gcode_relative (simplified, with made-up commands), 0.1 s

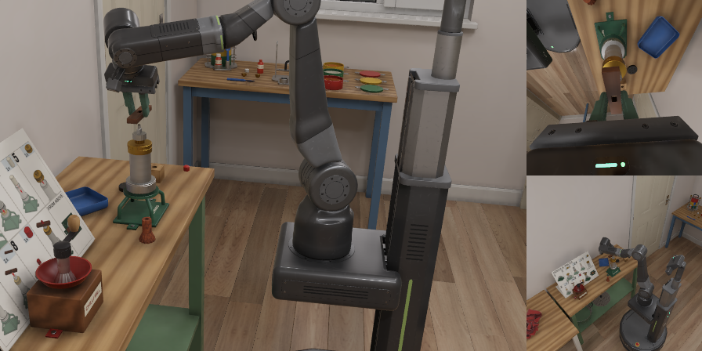R 520 -14 279, -1 -41 -91, 100 -2 0, 23. Base. Camera 89 1390 737, 8 -92 -39, -99 -11 5

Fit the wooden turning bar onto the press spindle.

G91 G1 X-0.5 Y0.0 Z-1.8 A0.0 B0.0 C0.0 S1.1
